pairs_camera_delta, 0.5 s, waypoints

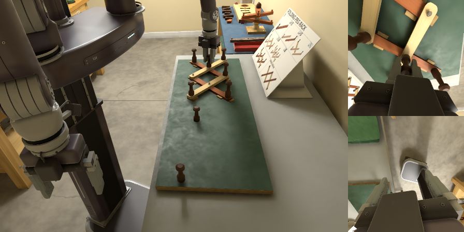R -202 144 497, 7 79 61, -100 8 1, 94. L 175 -281 1235, 7 79 61, -83 -30 47, 26. Base. Camera 633, -7 -79 -61

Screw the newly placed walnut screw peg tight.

R: position x=+0 y=+1 z=+0 rotation rx=+0.1 ry=+0.0 rz=+0.0 | L: position x=+0 y=+0 z=+0 rotation rx=-0.8 ry=-12.6 rz=-9.7 grip=+10 | base forward=+1 left=-1 turn_left=+0.0
